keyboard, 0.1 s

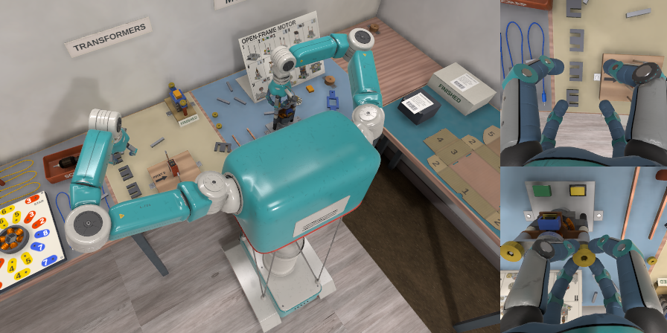R 117 967 909, -1 100 -1, -97 0 25, 19, tips 0 -15 123, 16 0 122, 0 17 123, -16 0 122. L -417 898 638, -18 95 26, 23 -22 95, 60, tips 0 37 123, 37 0 123, 0 -37 123, -37 0 123. Base. Camera 1128, 1 84 54, 100 -1 0

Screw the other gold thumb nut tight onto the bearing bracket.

R> a1 w1 x15 L> x1
